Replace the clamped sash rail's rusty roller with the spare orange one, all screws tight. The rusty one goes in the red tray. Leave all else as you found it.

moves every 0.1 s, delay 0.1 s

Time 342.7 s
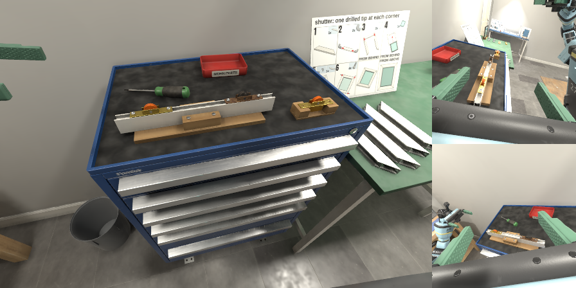C549 R544489304432524569572509568110e640510230 L433536315597513520520497402110e384586253 E493548

hold
R500497499 L500497500e498496498
R500491498e499488493 L500490499e494487495
R500483498501500500500e498478489 L500481498501500500500e493477493
R500475497e497471487 L500475498e493470493
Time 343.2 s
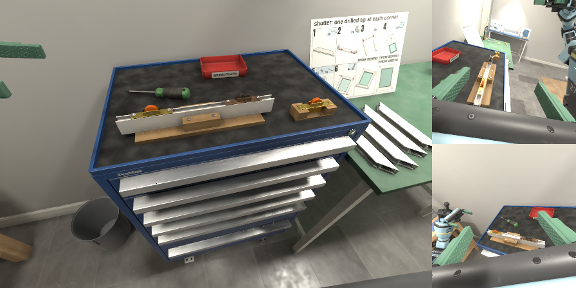C549 R544489305432524569572509568110e640510229 L433535315597513520520497402110e382586253 E493548

R501470497501500500500e496467487 L500471499501500500500e494467495
R501474498e497470489 L500474500e497470495
R500479499e498472490 L500478499e499472494
R500480499500500500500e498471490 L500479499500500500500e499473493
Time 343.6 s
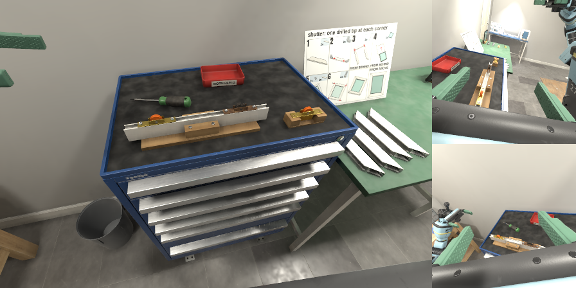C549 R544487308432523569572508569110e638507229 L432534319597512520520499402110e379583255 E493548

R500479499e498470489 L500479499501500501500e500472493
R500478499e497469488 L500479499e501471493
R500481500e497469488 L501482500e502473493
R500483502e496468488 L500483501e502473492
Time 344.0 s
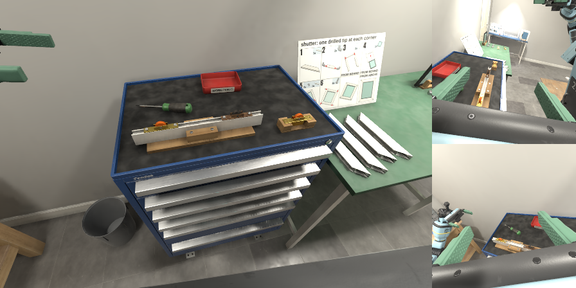C549 R543489315432523569572507569110e636505231 L431535326597513520520500402110e378582259 E493548

R500488504499500500500e495468490 L500489502499500500500e503475491
R500496506e495472492 L499497503498500500500e504480490
R500503506498500500500 L500505504498500500500e502491494
R500504504
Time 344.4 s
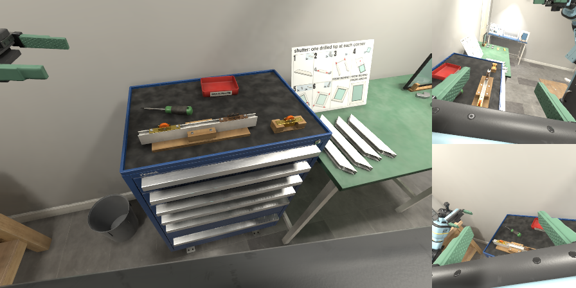C549 R542494326432524569572508569110e633501236 L430541336597513520520498402110e379581265 E493548

R500502502
hold
L500497498500500500500
R503502495500500499500 L502501499499498501500
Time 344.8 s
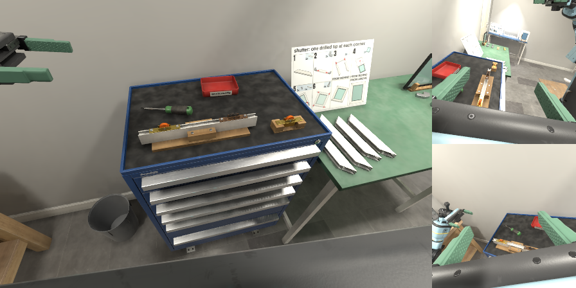C549 R542495326432525569572509569110e633500236 L430542337597513520520498402110e379580264 E493548

R510511486499498496500 L506506499498495504500
R519520478499496493500 L511510498497492507500
R526527474499495491500 L515512498496489509500
R526529476499495491500 L514512498495489510500
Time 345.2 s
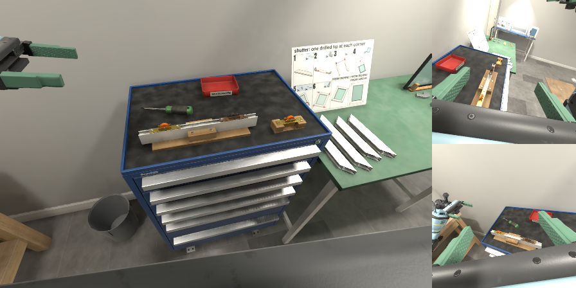C549 R548501319431530566570505571110e638508235 L434545336594521528529495404110e377581261 E493548

R520525484499497493500 L510510499496491508500
R514520492499498495500 L507507500497493506500
R512519494499499496500 L506508499497494505500
R512520495500499496500 L507507499498494505500
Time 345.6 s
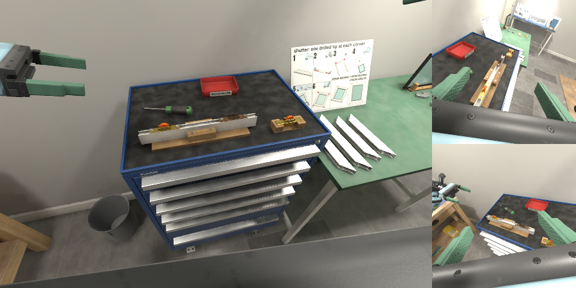C549 R556512313431537563567499574110e645529237 L438550336586533538542494409110e373579257 E493548

R510529501499497495500e495568549 L511510498497492507500
R506540509498496495500e487562541 L514513499495489510500
R493538516496496497500e491531521 L514514498495488510500
R480530521495496499500e494506515 L513512497495489510500
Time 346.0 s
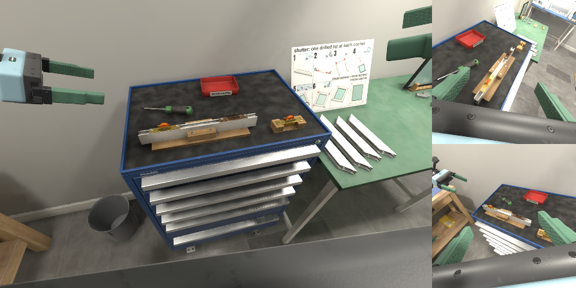C549 R559526315431542558563497577110e643557255 L443555335576546547555495417110e371576255 E493548

R474526525495496499500e487507529 L512514496495489510500
R471524528494496500500e479516541 L513514497495488510500
R470526529494498500500e476517540 L512512498496490509500
R472528529494500499500 L509509498497492507500
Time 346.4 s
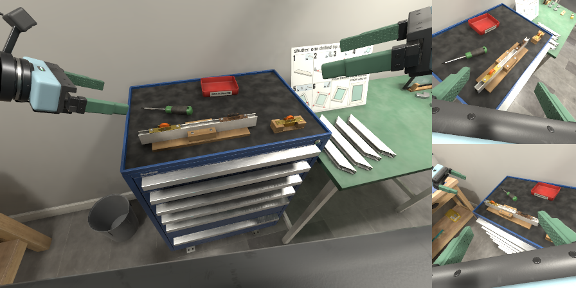C549 R547537326428548550558503581110e638562268 L449562333559560554569498428110e372573259 E493548

R475531527494501498500 L505505498498495504500
R478533525495501497500
R478537522497500494500
R476538517498498491500
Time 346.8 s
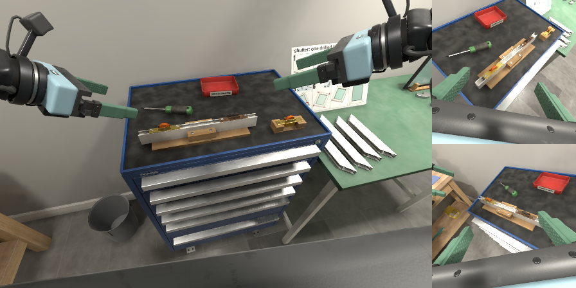C549 R536551338430555546559507580110e628569281 L451564333552564556573500432110e373571262 E493548

R478530510500497491500
R482520503501497492500
R489510500501498494500
hold
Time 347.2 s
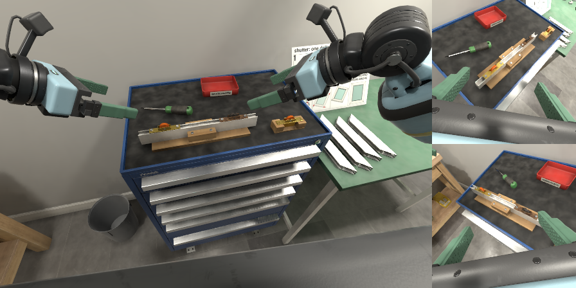C549 R527563342436564543556500583110e619573288 L451564333552564556573500432110e373571262 E493548

hold
hold
hold
B502498501
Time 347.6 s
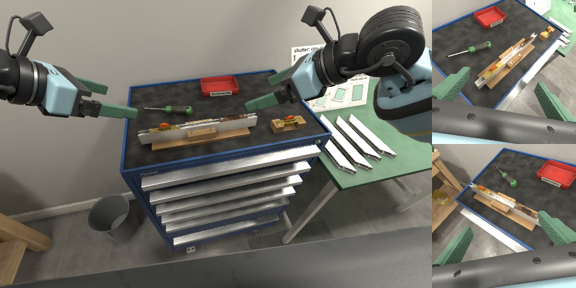C549 R527563342437564543556499583110e618572289 L451563333552564556573500432110e373571262 E493548

B506494502
B512488503
B518483504
B522478506
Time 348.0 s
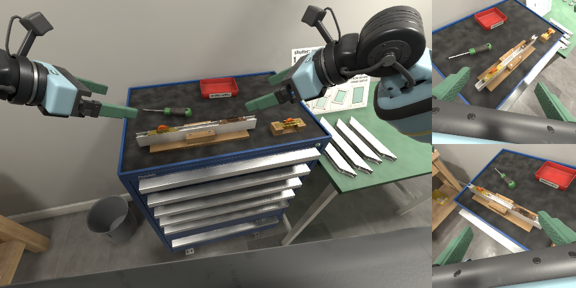C549 R527563342437564543556499583110e618573289 L451563333553564556573500432110e373571262 E493548

B526474508
B530471509
B533468509
R500501501 B535466509
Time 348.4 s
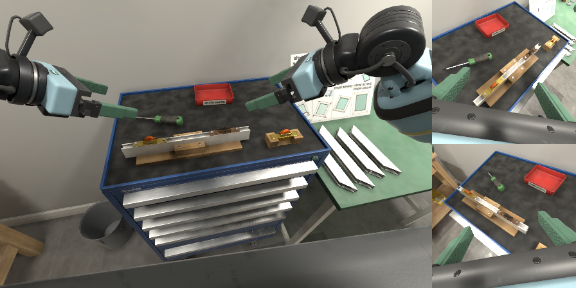C549 R527563342437564543556499583110e617572287 L451563333552564556573500432110e372571261 E493548

B536465510
B536464511
B536465511
B535466510
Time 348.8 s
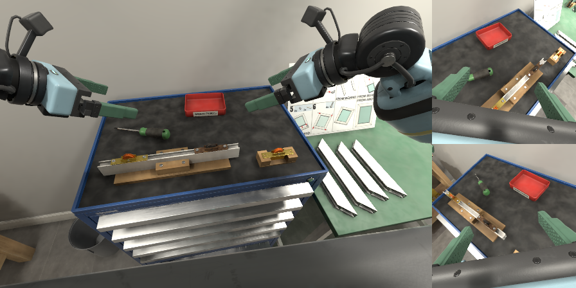C549 R527564342437564543556499583110e617572286 L451563333552564556573500432110e372571260 E493548

B533468509
B530470508
B527474507
B523478506
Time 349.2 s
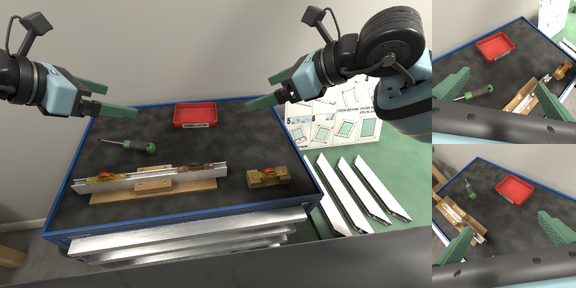C549 R527564342437564543556499583110e617572287 L451564333552564556573500432110e372571260 E493548

B518482505
B513487504
B508492503
hold
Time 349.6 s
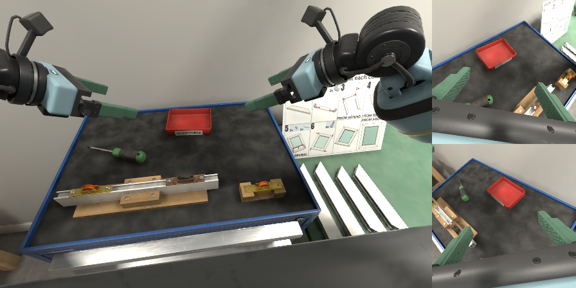C549 R527564342437564543556499583110e617572288 L451564332552564556573500432110e373571261 E493548

hold
hold
E506492
E518475
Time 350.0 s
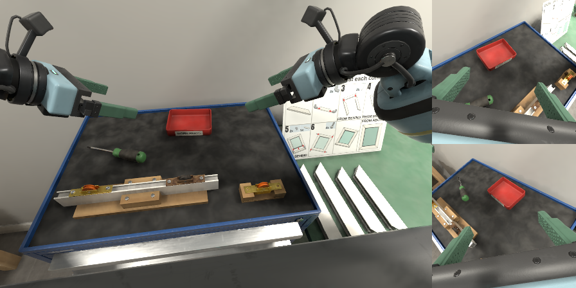C549 R527563342437564543556499583110e618573289 L451563333552564556573500432110e374571262 E493548

E529460
E529460
hold
hold
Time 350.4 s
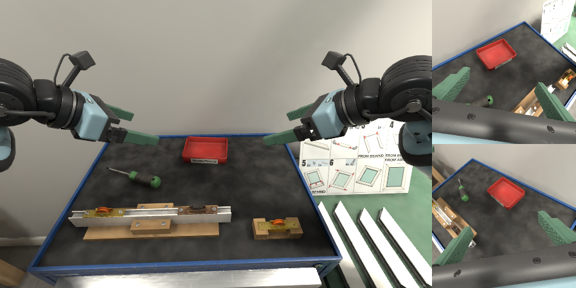C540 R539567337442564550564499577110e624576275 L463567336558564550565500424110e378575274 E499539

hold
hold
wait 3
L496507502500505500460
L491515505500511500460
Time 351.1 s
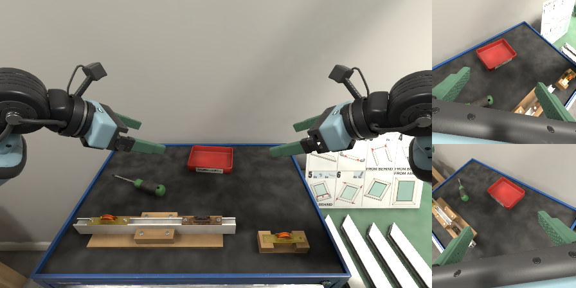C539 R541568336442564551566499576110e625577273 L465568337559564549564500423110e379575276 E500538

L487520506500515500460
L485521506500517500466
L485522507500518500500
L486523507500518500500
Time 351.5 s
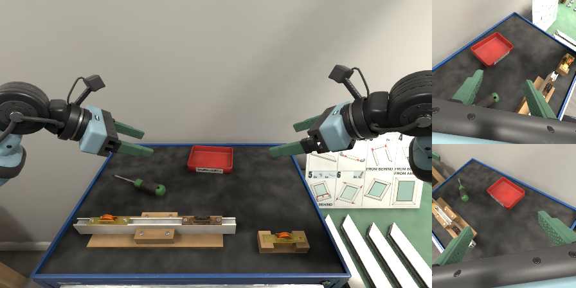C539 R541568336442564551566499576110e625577273 L460575339568564536547500412061e376578272 E500538

L486523506500517500500
L485522506500517501500
L485522506500518501500
L485522506499518500500
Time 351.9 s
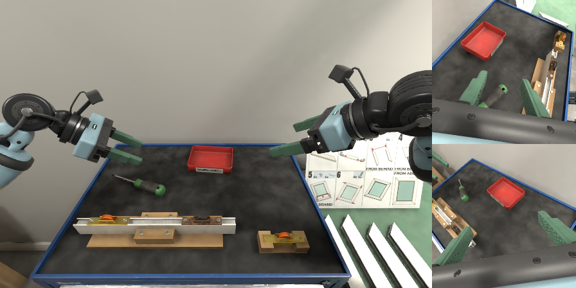C539 R541568336443564551566499575110e625577273 L453585342575564517522500402056e378582272 E500538

L485522506499517500500
L484522506500517501500
L484522505500517501500
L484521506500517500500
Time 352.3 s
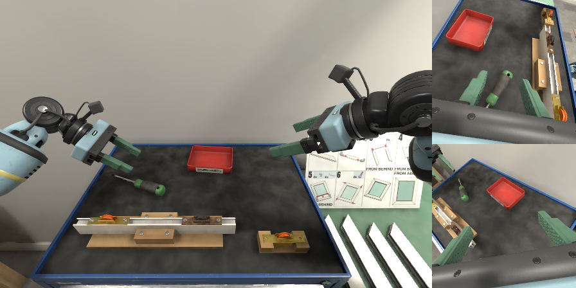C539 R541568336443564551566499575110e625577273 L446594345577564497496500400056e383583277 E500538

L484521507500517500500
L484521506500517501500
L487518504500514501500
L490513503500511501500
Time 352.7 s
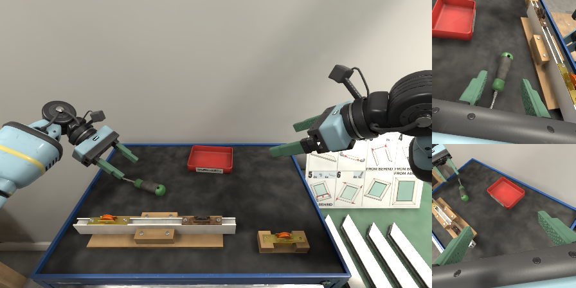C539 R541568336443564551566499575110e625577273 L439604348574564477470500405056e391581285 E500538

L494507502
hold
L500500500500500500500
L500500500
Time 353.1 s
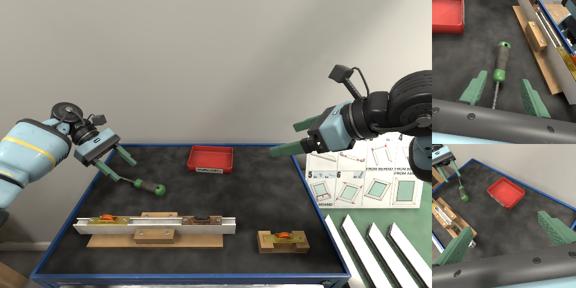C539 R541568336442564551566499576110e625577273 L436607349571564470461500408056e396579289 E500538

hold
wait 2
L511511498500500500492
L521521496500499500500
L520523495
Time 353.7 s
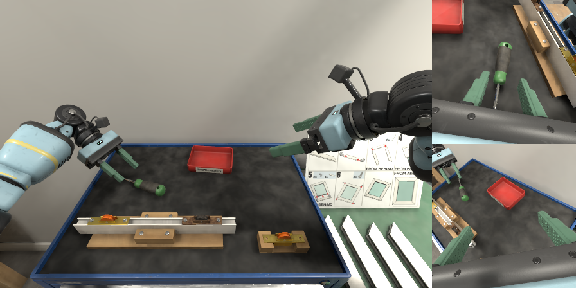C539 R541568336442564551566499576110e625577273 L439610348571564470461500408048e396580289 E500538

L514518496
L510516497
L507514497
L503507498
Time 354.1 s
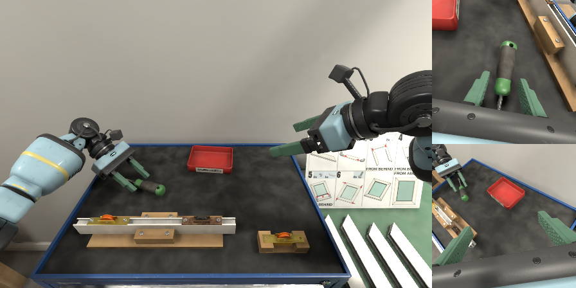C539 R541568336442564551566499576110e625577273 L445618347571564471462500408048e397585287 E500538

hold
L500500501
L500500501500500500460
L500500500500500500460
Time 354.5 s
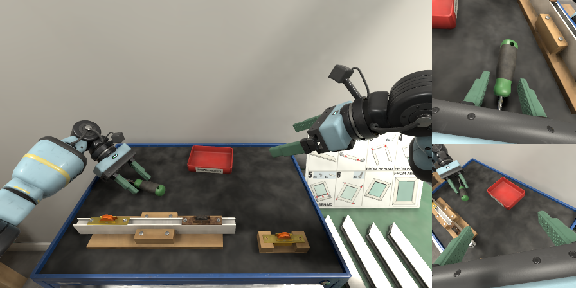C539 R541568336442564551566499576110e625577273 L446619346571564471462500408047e397586287 E500538

L500500500500500500460
hold
L500500500
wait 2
R496499498501496502460 L500490497
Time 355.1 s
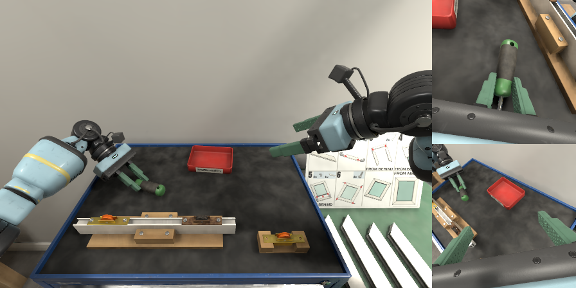C539 R541568336442564551566499576110e625577273 L446619346571564471462500408027e397586287 E500538

R491497495501492503460 L500479495
R488496494501489504460 L501470493501499500500
R487496493501488505464 L506467491500499499500
R487496493502488506500 L517467489499497497500
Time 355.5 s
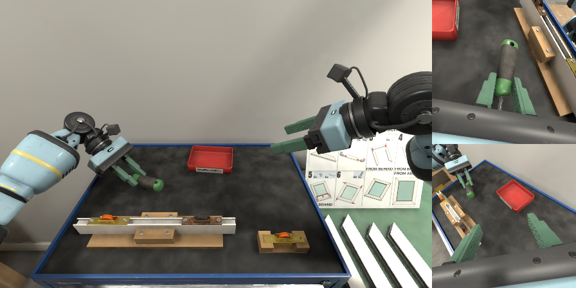C539 R537566334433560544555501583070e624578273 L446610344571564472463501407027e394585285 E500538

R487496493502488505500 L529467487499494494500
R487496492502487505500 L537470486499492492500
R487496492502487505500 L542471486499491491500
R487496493501487505500 L545472486498491491500e499507495
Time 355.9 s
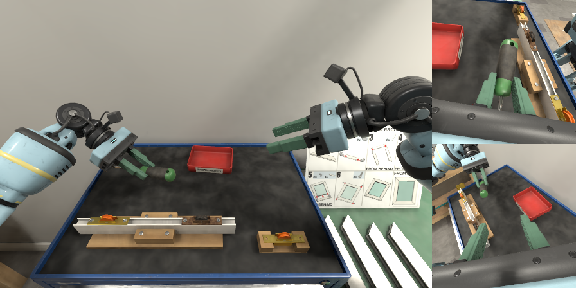C539 R531565331422554532538502592056e622581274 L459596338579557478471502404027e391586282 E500538

R488495493501488505500 L545472486498491491500
R488496492502488505500 L545472486499491491500
R488496492502488505500 L545472486499491491500
R488496492502488505500 L544472486498491491500
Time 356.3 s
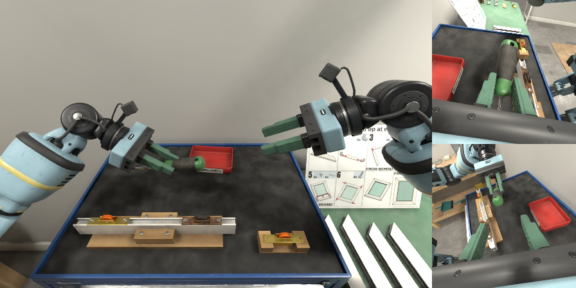C539 R526563328413547517520501598056e618584276 L479584331588546488485502401027e391589281 E500538

R489496492502488505500 L543472486498491491500
R491497494501489505500 L536477489499493492500
R493497496501492503500 L526483492500495494500
R496499497 L513491496500497497500
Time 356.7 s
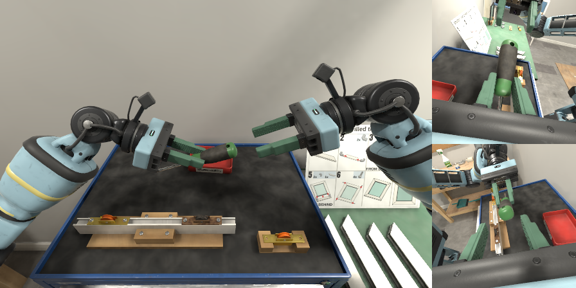C539 R521561325409540503503500600056e613587279 L496573326593536497497500400027e396592282 E500538

R498499499500499501500 L504497499
L500500500
hold
hold
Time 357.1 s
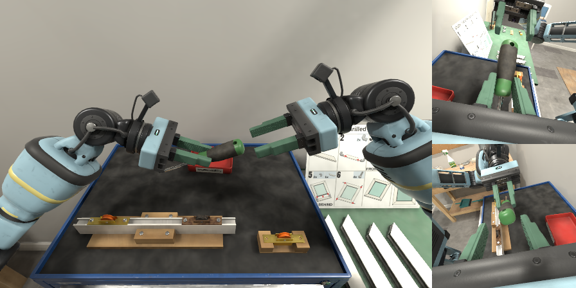C539 R521561324408539501501500600056e612587279 L498572325594534499498500400027e397592283 E500538

hold
R488508501
R476515503500500499494
R471515503
R473511501
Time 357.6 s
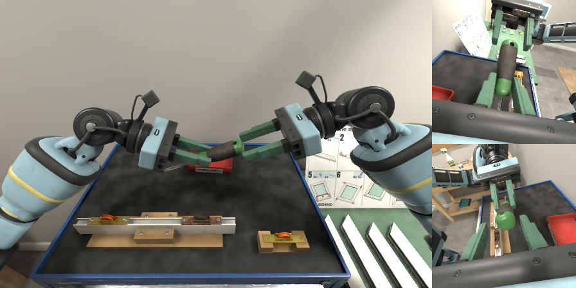C539 R514565325408540501501500600050e609589281 L498572325594534499498500400027e397592283 E500538

R475511500
R478510500
R486506500
R495502500
